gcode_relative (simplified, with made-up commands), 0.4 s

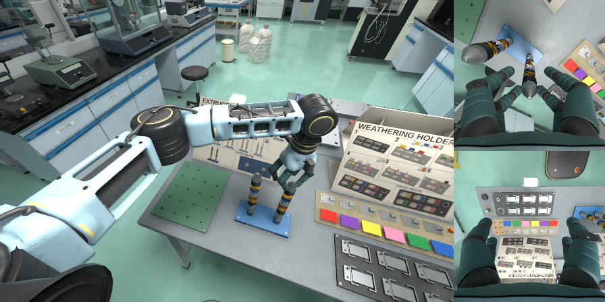R 359 -427 432, 0 0 -100, 0 100 0, 112, tips 19 -66 131, 19 66 131, -19 66 131, -19 -66 131. L 481 -43 245, 0 0 -100, 60 -80 0, 45, tips 19 31 131, 19 -31 131, -19 -19 132, -19 19 133. Base. Head 19 46. Camera 129 23 685, 66 23 -72, 32 -95 0

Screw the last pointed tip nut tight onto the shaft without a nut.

T2 G91 G1 X-9.6 Y6.8 Z-0.6 A0.0 B0.0 C37.7 S50.4
T2 M100 (thumb) 0.0 2.4 0.0
T2 M100 (index) 0.0 -2.2 0.0
T2 M100 (middle) 0.0 -6.2 -0.5
T2 M100 (ring) 0.0 5.8 -0.6
